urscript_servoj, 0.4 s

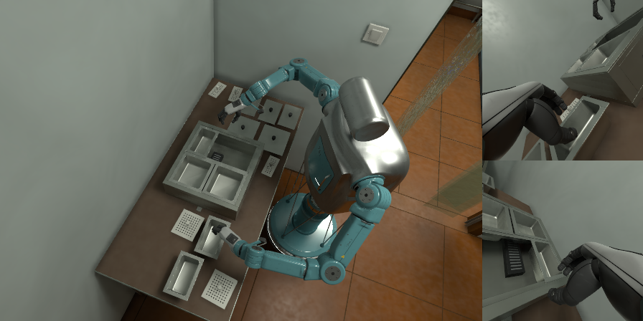R joints 20 70 -19 123 45 -55 36, 488 -340 207, 21 3 -98, 97 14 21, 39, tips 15 19 124, 21 74 125, 4 74 125. L joints 43 41 -40 81 88 -41 -43, 587 205 122, 25 -28 -93, -61 69 -38, 40, tips 15 -19 124, 21 -74 125, 4 -74 125. Torso joints 334. Base. Camera 663 600 1426, -14 -50 -86, -98 16 7
servoj([0.3547, 1.2240, -0.3375, 2.1397, 0.7771, -0.9557, 0.6361]) # right
rq_move(150) # right
set_thumb([0.015, 0.019, 0.124]) # right
set_index([0.021, 0.074, 0.125]) # right
set_middle([0.004, 0.074, 0.125]) # right
servoj([0.7452, 0.7151, -0.6913, 1.4079, 1.5360, -0.7203, -0.7576]) # left
rq_move(150) # left
set_thumb([0.015, -0.019, 0.124]) # left
set_index([0.021, -0.074, 0.125]) # left
set_middle([0.004, -0.074, 0.125]) # left
set_torso([0.334])
set_base([0.000, 0.000, 0.0000])

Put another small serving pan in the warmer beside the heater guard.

servoj([0.3596, 1.2206, -0.3394, 2.1371, 0.7797, -0.9599, 0.6347]) # right
rq_move(151) # right
set_thumb([0.015, 0.020, 0.124]) # right
set_index([0.022, 0.074, 0.125]) # right
servoj([0.7315, 0.6975, -0.6885, 1.3763, 1.5480, -0.7100, -0.7993]) # left
set_thumb([0.015, -0.020, 0.125]) # left
set_middle([0.004, -0.073, 0.124]) # left
set_base([0.000, 0.000, -0.0001])
